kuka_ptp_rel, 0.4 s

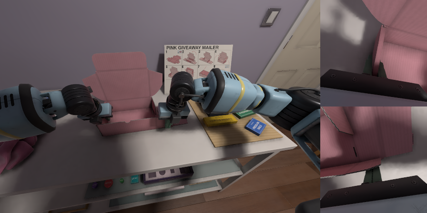R joints 122 33 -84 105 -96 85 -108, 530 -96 30, 13 13 -98, 1 -99 -13, 0. L joints 127 40 -96 102 65 -73 68, 625 184 22, 48 0 -88, 1 -100 1, 9. Torso joints 284. Base. Head -9 40. Camera 232 -14 394, 76 -12 -64, -16 -99 0

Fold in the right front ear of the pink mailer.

R: PTP_REL {A1 -0.18, A2 -8.03, A3 0.30, A4 -17.14, A5 2.10, A6 0.60, A7 -9.63}
R: GRIP(5.2)
L: PTP_REL {A1 -0.07, A2 0.10, A3 -0.02, A4 0.04, A5 -0.05, A6 0.08, A7 -0.03}
L: GRIP(7.6)
